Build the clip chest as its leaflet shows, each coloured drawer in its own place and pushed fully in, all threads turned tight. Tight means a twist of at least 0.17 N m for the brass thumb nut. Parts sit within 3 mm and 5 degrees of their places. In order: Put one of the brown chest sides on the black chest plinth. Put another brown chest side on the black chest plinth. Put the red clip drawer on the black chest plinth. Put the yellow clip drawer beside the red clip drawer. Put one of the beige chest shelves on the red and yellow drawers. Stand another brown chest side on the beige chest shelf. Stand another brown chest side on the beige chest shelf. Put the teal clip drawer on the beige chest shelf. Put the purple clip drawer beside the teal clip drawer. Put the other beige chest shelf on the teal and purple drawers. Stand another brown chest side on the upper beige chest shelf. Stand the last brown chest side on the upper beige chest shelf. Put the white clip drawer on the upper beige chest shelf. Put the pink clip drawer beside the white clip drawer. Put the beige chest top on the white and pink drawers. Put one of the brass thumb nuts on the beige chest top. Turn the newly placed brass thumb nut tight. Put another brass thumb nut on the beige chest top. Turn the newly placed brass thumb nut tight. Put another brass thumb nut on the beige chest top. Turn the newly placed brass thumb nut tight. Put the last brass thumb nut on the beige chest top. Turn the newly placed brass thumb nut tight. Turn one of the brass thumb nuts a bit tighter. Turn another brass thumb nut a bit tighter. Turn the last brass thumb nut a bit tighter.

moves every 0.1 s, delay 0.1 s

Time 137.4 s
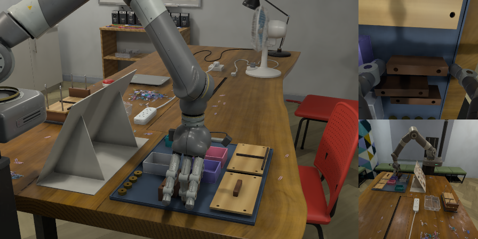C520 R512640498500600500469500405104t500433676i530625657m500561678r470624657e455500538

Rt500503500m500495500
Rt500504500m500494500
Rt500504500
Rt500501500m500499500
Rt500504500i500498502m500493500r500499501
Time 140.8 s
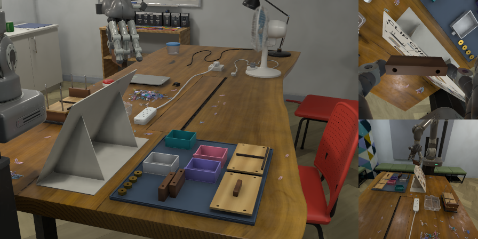C520 R451566584500600499548499413094t500437676i530603673m500555678r470595676e388460518

R461506538501488501500
R461511536501488500500
R461516534501488500500
R461518534501489501500
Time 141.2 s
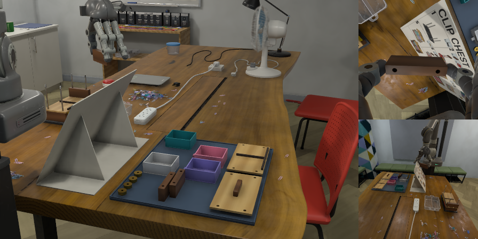C520 R435570599500600499562499422094t500437676i530603673m500555678r470595676e386460523

R461519533501489501500
R461519532501488500500
R460519531501488500500
R460520530501489500500
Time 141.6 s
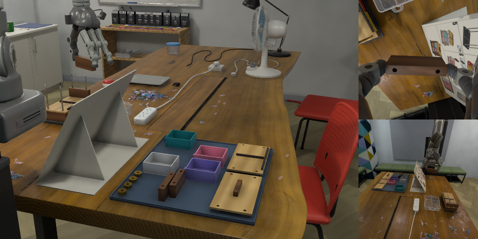C520 R415580615500600499577499436094t500437676i530603673m500555678r470595676e381463536

R459520530501489500500
R459520530501489501500
R458520529501489501500e483512525
R458520528501489500500
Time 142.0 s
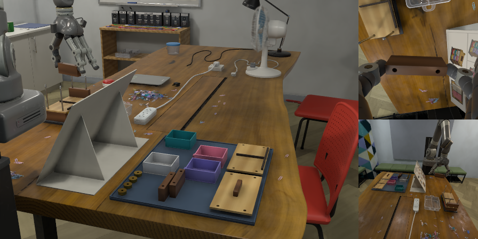C520 R397589628500600499586500450094t500437676i530603673m500555678r470595676e374468548

R458519526501489500500
R461518524501490500500
R468515519501492501500
R479510513501495501500
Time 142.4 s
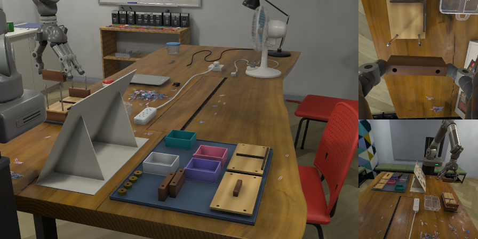C520 R380597639500600499593499463094t500437676i530603673m500555678r470595676e368473557

R489505507501497500500
hold
hold
hold
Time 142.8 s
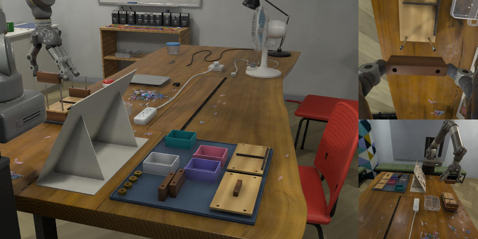C520 R377598641500600500594500466094t500437676i530603673m500555678r470595676e366474559

hold
R502502505499500500500
R504504509
R504507510
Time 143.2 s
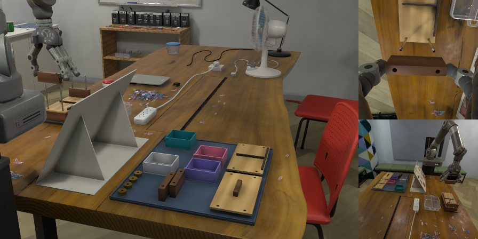C520 R377599642500600499594499466094t500437676i530603673m500555678r470595676e366475560

R503507507499500499500
R502507504
R501508502500500500500
R501508500
